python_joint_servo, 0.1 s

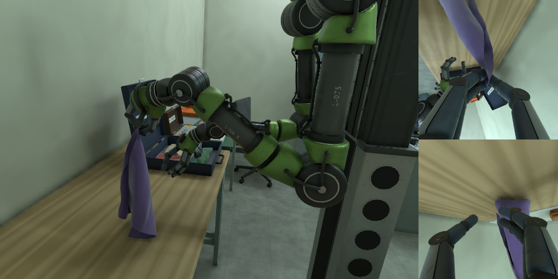R joints -15 -16 111 -18 -39 -101, 499 -67 947, 44 56 -71, -79 62 0, 36, tips 0 -27 145, 12 26 147, -12 26 147. L joints -3 -8 135 15 -55 -161, 526 111 1152, 46 -48 -74, 88 17 44, 0, tips 0 3 145, 12 -3 147, -12 -3 146. Torso joints 745. Base. Camera 219 775 1356, 15 -94 -31, -98 -17 5
right.servo_j([-0.270, -0.287, 1.935, -0.317, -0.681, -1.766])
right.gripper.move(0.036)
right.move_thumb(0.000, -0.027, 0.145)
right.move_index(0.012, 0.026, 0.147)
right.move_middle(-0.012, 0.026, 0.147)
left.servo_j([-0.049, -0.145, 2.365, 0.267, -0.963, -2.808])
left.gripper.move(0.000)
left.move_thumb(0.000, 0.003, 0.145)
left.move_index(0.012, -0.003, 0.147)
left.move_middle(-0.012, -0.003, 0.146)
torso.move(0.745)
base.move(0.000, 0.000, 0.000)

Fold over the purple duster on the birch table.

right.servo_j([-0.264, -0.285, 1.933, -0.306, -0.679, -1.783])
right.move_thumb(0.000, -0.027, 0.146)
left.servo_j([-0.049, -0.147, 2.369, 0.270, -0.967, -2.811])
left.move_thumb(0.000, -0.027, 0.124)
left.move_index(0.012, 0.024, 0.131)
left.move_middle(-0.012, 0.019, 0.133)
